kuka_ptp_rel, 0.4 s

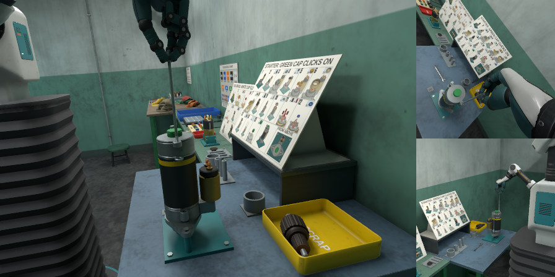R joints 38 61 88 79 -91 -26, 488 -503 394, 7 1 -100, 87 50 6, 0, tips 14 40 124, 24 55 125, 6 54 124, -10 43 56, -22 42 51. Torso joints 445. Base. Camera 461 -973 361, 18 95 -25, 98 -20 -7

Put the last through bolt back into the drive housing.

PTP_REL {A1 -1.64, A2 0.27, A3 0.11, A4 0.32, A5 1.53, A6 -0.39}
